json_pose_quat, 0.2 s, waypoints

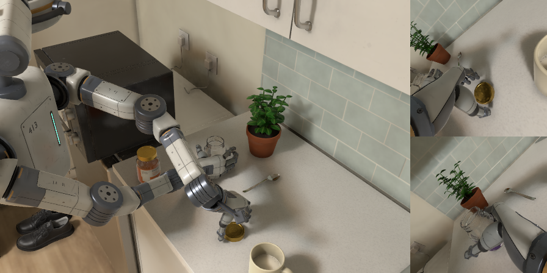R 472 317 53, -4 98 -20, 100 4 -1, 96, tips 15 -13 123, 21 102 125, 4 107 125, -12 107 122, -28 105 102. L 566 31 25, 0 -1 -100, -56 -83 0, 83, tips 15 0 124, 21 -94 125, 4 -101 125, -13 -94 121, -28 -95 106. Camera 622 -682 857, -15 79 -60, 98 19 0
{"right": {"position": [0.472, 0.317, 0.053], "rotation": [0.458, -0.539, -0.556, -0.436], "gripper": 0.096, "thumb": [0.015, -0.013, 0.123], "index": [0.021, 0.102, 0.125], "middle": [0.004, 0.107, 0.125], "ring": [-0.012, 0.107, 0.122], "little": [-0.028, 0.105, 0.102]}, "left": {"position": [0.566, 0.031, 0.025], "rotation": [0.003, 0.955, -0.296, 0.002], "gripper": 0.083, "thumb": [0.015, 0.000, 0.124], "index": [0.021, -0.094, 0.125], "middle": [0.004, -0.101, 0.125], "ring": [-0.013, -0.094, 0.121], "little": [-0.028, -0.095, 0.106]}}

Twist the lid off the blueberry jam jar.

{"right": {"position": [0.471, 0.318, 0.053], "index": [0.021, 0.107, 0.123]}, "left": {"position": [0.569, 0.034, 0.057], "rotation": [0.003, 0.947, -0.320, 0.002], "gripper": 0.081, "thumb": [0.015, 0.001, 0.125], "middle": [0.004, -0.096, 0.125], "ring": [-0.013, -0.095, 0.121], "little": [-0.027, -0.095, 0.106]}}
